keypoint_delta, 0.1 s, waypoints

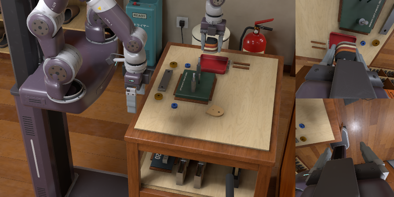R -45 968 1284, -1 100 0, -25 0 -97, 94. L 251 1043 1736, -1 100 -1, -97 -1 25, 57. Base. Camera 1162, -1 60 80, 100 1 0

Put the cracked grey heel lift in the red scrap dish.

R500500500500500500500500500 L515548525509499499490499504 B500500500
